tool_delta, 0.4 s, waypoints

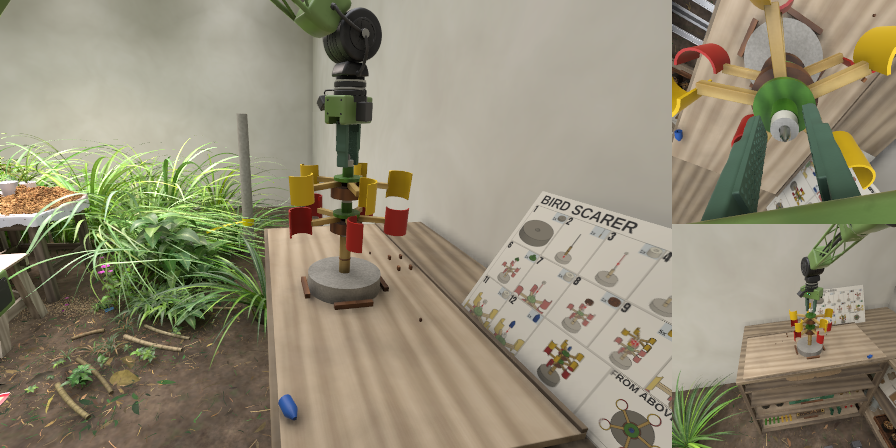R 28 112 724, 0 100 0, 55 -1 84, 33. Base. Camera 413, 1 32 95, 100 -3 0

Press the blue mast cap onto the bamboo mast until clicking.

R499493472 B500500500
